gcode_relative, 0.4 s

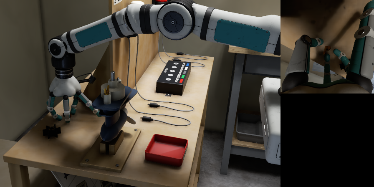R 790 -110 15, 0 0 -100, 18 98 0, 42, tips 0 -31 146, 111 -36 131, 16 22 146, -17 23 147, -107 -35 134. Base. Camera 278 882 606, 22 -88 -42, -97 -25 2

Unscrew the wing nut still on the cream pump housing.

G91 G1 X-0.6 Y-0.2 Z6.2 A0.0 B0.0 C0.0 S50.1
M100 (index) 0.7 -0.9 -1.2
M100 (middle) 0.5 0.9 -0.1
M100 (little) -1.2 -0.2 -0.5
